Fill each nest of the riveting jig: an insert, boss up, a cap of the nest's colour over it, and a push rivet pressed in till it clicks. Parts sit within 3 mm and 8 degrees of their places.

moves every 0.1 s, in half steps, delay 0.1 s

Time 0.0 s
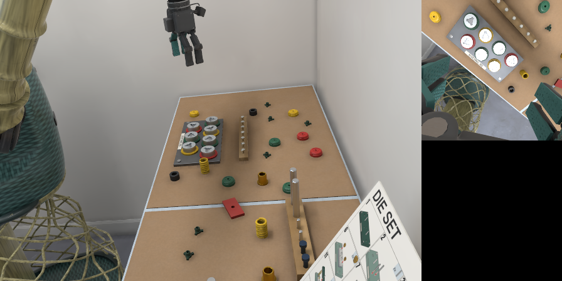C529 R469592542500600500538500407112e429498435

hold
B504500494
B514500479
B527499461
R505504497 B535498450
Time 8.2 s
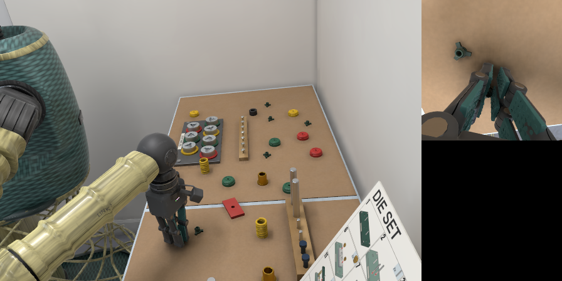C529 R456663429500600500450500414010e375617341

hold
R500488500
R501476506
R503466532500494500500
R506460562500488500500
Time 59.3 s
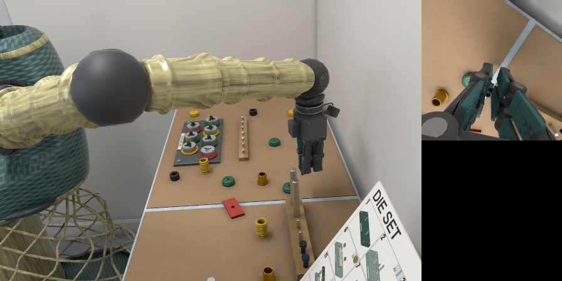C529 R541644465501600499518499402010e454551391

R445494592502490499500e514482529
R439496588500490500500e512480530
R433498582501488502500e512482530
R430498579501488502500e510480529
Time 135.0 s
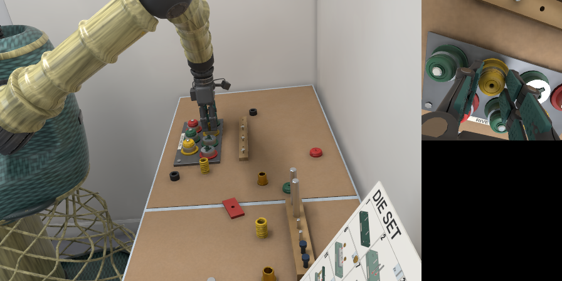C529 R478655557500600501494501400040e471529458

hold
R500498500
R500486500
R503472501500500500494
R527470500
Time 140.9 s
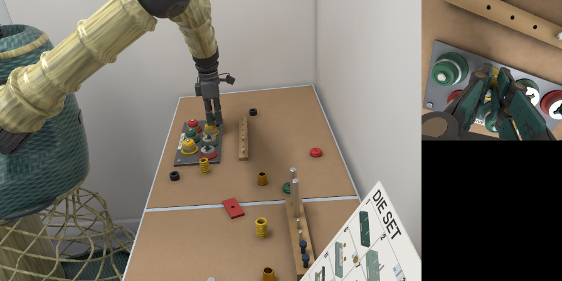C529 R482651557500600500499500400011e471529457

R500500500500500500510
R500500500500500500508e503506496
hold
hold
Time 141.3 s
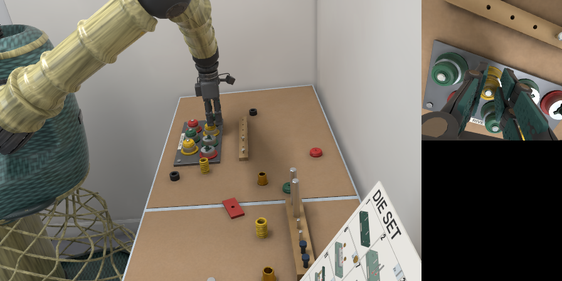C529 R482652557500600500499500400020e471529456

R498496501
R498490501
R500486500500500500481
hold
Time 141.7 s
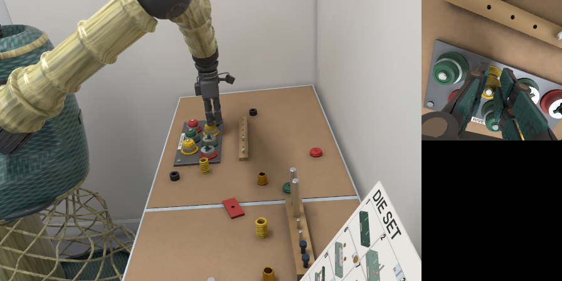C529 R482651557500600500499500400019e471529456

hold
hold
R500502500
R500508500
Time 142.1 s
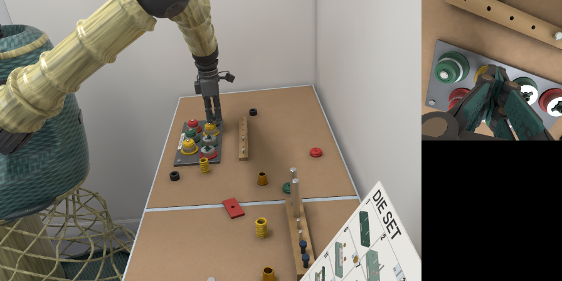C529 R482650557500600500499500400000e470528456

R500514500
R501516502
R498516501
R498522501
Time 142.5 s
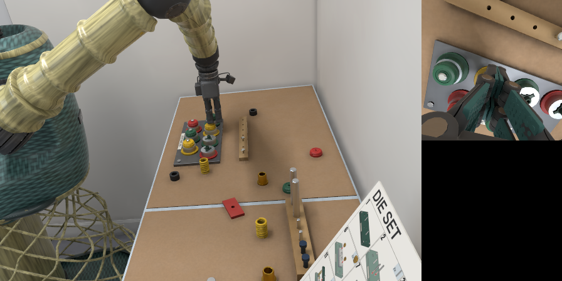C529 R482651557500600500499500400000e471529456

R500524500e507514505
hold
hold
hold
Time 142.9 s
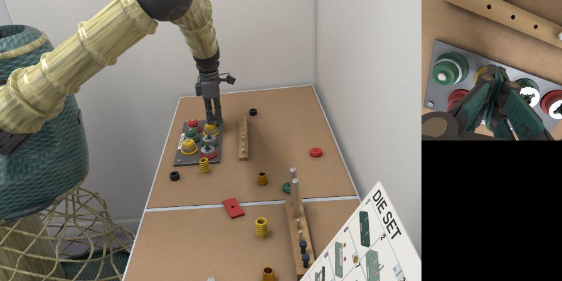C529 R482651557499600500499500400000e471530456

R500506500
R502488495
R515470472e488488466
R529460446500500500511e485492434
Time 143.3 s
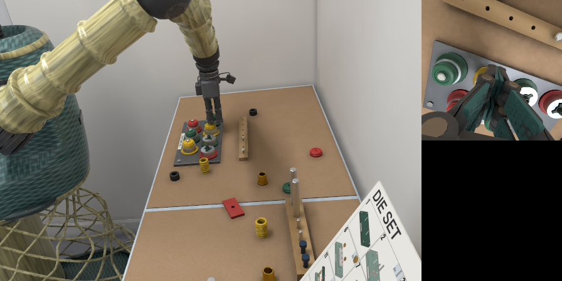C529 R483650556500600500500500400000e470529456

R542468423e484498419
R550478415500500500520e482502415
R550482413e482508415
R550488411498500501512e482512418
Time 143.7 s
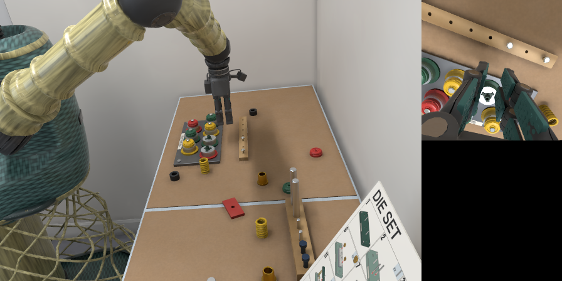C529 R492643538500600501500501400023e467528439

R550492411e480514423
R550494411499500498512e478516424
R550496411e477518427
R550498411499498498509e477518436
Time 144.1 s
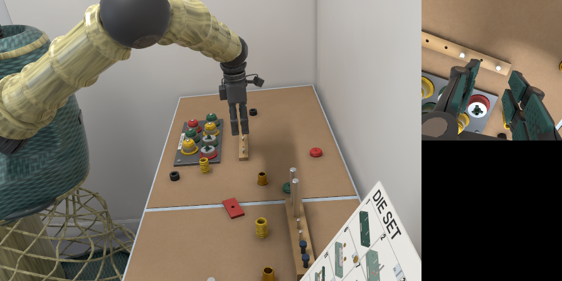C529 R502642520500600501500501400045e462531420

R551502410e478520437
R552504412498500501500e480524441
R550508411e481526447
R550512411e480526450
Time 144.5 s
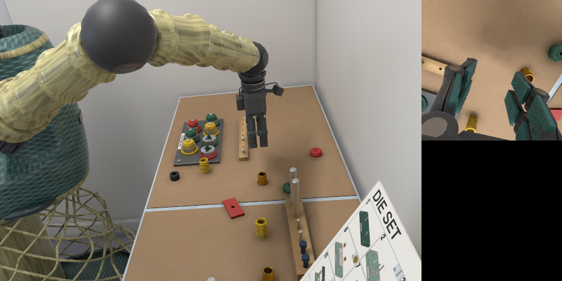C529 R515642498500600501500501400054e457537405

R550518413e483528453
R549526413e487530460
R545538420499498498500e489530465
R540546431e496534473
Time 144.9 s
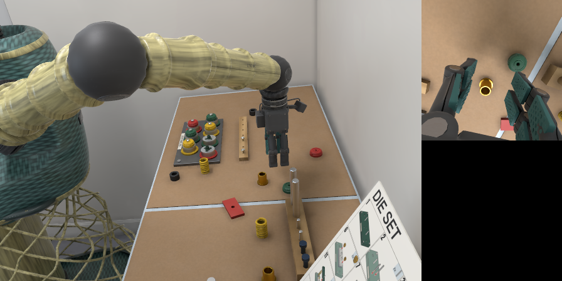C529 R525647478499600501500501400054e453543395

R526548454
R512544479
R504524496
hold
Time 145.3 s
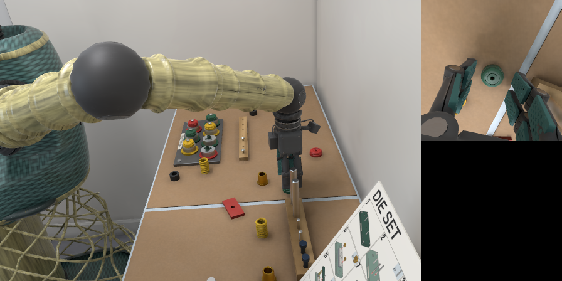C529 R530657469500600500501500400054e453549391

hold
hold
hold
R497512499
R497526499
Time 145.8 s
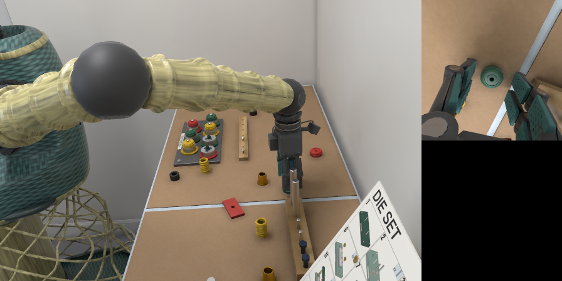C529 R531657469500600500501500400054e454550391

R497530499
R498522501e506514499
hold
R498502501
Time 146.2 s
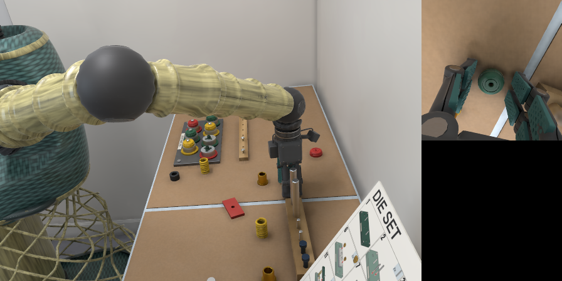C529 R530663468500600500501500400054e455552392

hold
R500500500500500500476
hold
hold
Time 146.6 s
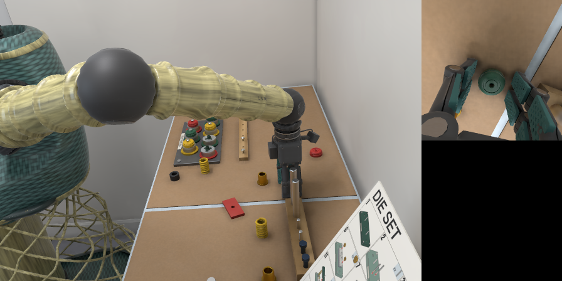C529 R530663468500600500501500400052e455552391

hold
hold
R499498503500500500494
R499492503
R500482500
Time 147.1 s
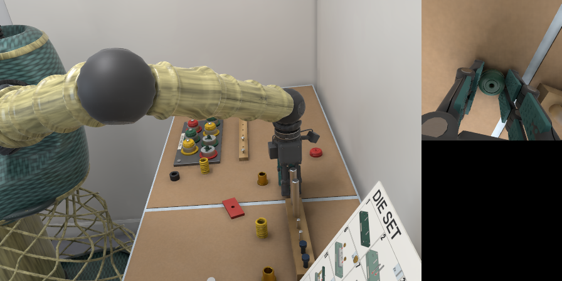C529 R530663469500600500501500400035e455552391

R496460506
R492434520500502500500e487472502
R484422544e493464512
R473430567498502501500e503462528
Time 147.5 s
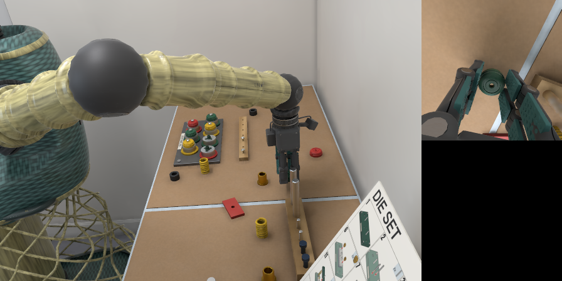C529 R529652471501600501500501400035e453548391

R464446585e511462541
R457464593e514464547
R451474596501502502500e518468549
R444486595501504502500e519472551
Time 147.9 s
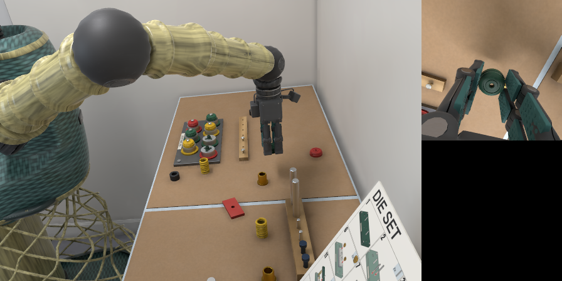C529 R521642490500600500499500400035e455540399

R441494592e519476551
R437500589502502499500e518476554
R433504585e517476556
R429508582501502502500e517478556
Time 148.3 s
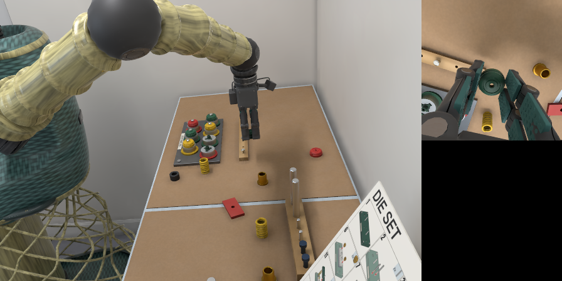C529 R507641511501600500497500400035e459533412

R425512579501504502500e517482561
R422516577e515482562
R419522571e515484562
R418528565501502502500e517488565
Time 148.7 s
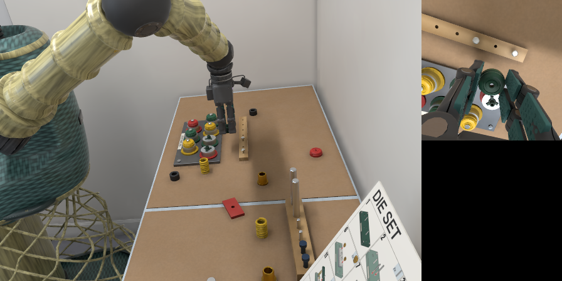C529 R490644528500600500495500400035e462528426

R430530552e516494559
R450532538e515500544
R472526520e511504526
R489512505e504504509
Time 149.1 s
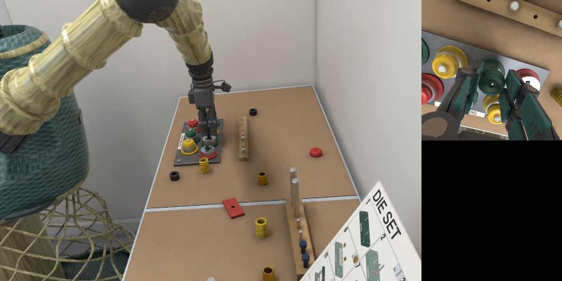C529 R477651539500600500494500400035e466526439

Re501502497
hold
hold
R501502502
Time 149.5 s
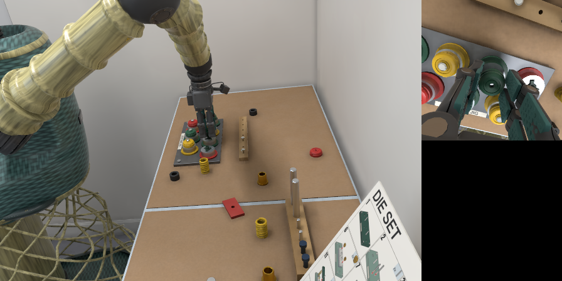C529 R476651539500600500494500400035e466527440

R501504502
R500506500
R500508500
R500510500
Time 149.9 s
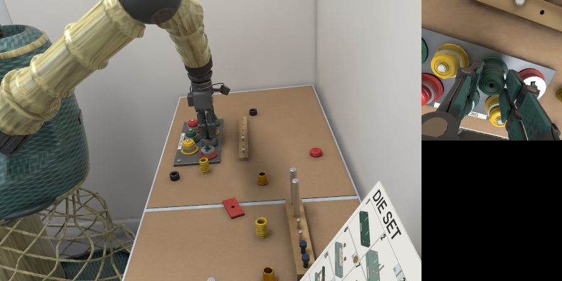C529 R476652539500600500494500400035e467527441

R500512500
R500510500
R500508500
R498506501
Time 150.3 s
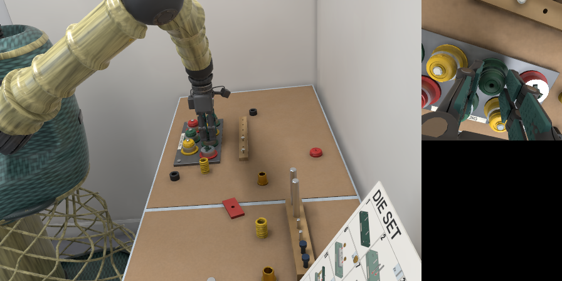C529 R477655539500600500494500400035e468528442

hold
hold
R500500500
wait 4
R500500500500500500513
hold
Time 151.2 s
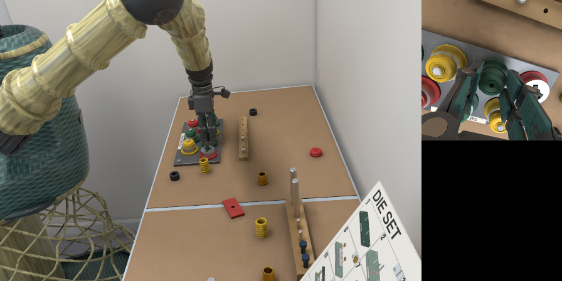C529 R477655539500600500494500400035e468528442

hold
hold
R499492503
R498478501
